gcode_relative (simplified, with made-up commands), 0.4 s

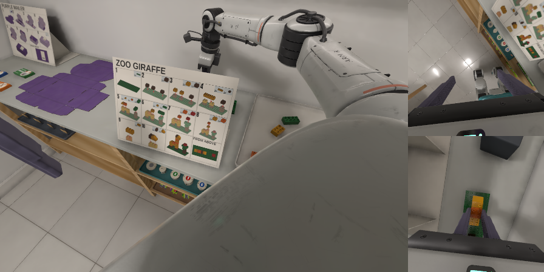R 615 -413 85, 10 8 -99, 62 -78 0, 30. L 344 139 295, 0 0 -100, 0 -100 0, 128. Base. Head -37 52. Camera 128 -44 498, 50 -38 -78, -60 -80 0

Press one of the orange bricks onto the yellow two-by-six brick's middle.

T1 G91 G1 X-0.2 Y-0.2 Z8.0 A0.0 B-0.3 C-0.1 S42.3
